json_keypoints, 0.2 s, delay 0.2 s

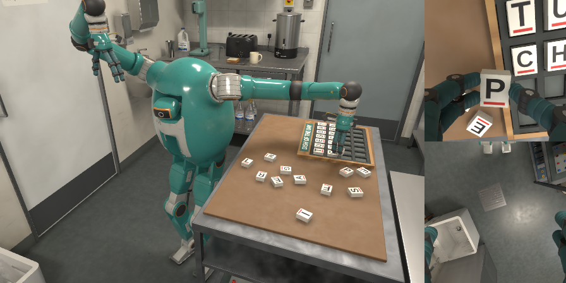R 370 -40 387, 0 0 -100, 0 100 0, 126, tips 0 -75 146, 12 74 147, -12 74 147. L -140 680 86, 2 -1 -100, -99 -10 -2, 27, tips 0 22 145, 12 -22 147, -12 -22 146. Base. Camera 979 947 679, -68 -56 -47, -62 78 -2
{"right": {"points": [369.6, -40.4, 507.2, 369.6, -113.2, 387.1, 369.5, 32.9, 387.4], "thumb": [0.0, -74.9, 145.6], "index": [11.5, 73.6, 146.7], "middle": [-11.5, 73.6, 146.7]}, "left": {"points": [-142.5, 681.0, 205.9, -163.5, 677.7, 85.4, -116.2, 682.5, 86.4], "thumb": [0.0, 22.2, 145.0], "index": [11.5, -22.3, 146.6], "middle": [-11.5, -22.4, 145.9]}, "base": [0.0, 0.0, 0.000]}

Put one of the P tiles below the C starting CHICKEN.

{"left": {"points": [-194.7, 698.2, 190.3, -208.3, 693.2, 70.0, -177.1, 703.0, 70.5], "thumb": [0.0, 14.1, 142.6], "index": [11.5, -14.5, 144.7], "middle": [-11.5, -16.4, 144.0]}}
